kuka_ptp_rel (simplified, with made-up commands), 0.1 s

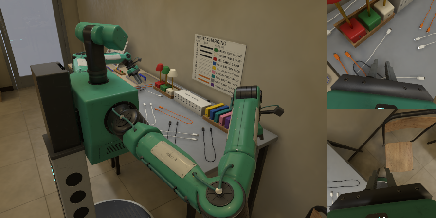R joints 122 90 -101 125 -91 102 -112, 426 -484 217, 21 -14 -97, -57 -82 0, 25. L joints 106 81 -114 70 127 -71 -73, 575 647 89, 32 -43 -84, -80 -59 0, 22. Torso joints 536. Base. Camera -223 -883 723, 49 74 -45, 83 -55 1

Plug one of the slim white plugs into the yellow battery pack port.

L: PTP_REL {A1 -0.38, A2 0.51, A3 0.77, A4 1.28, A5 -0.66, A6 -3.61, A7 -5.88}
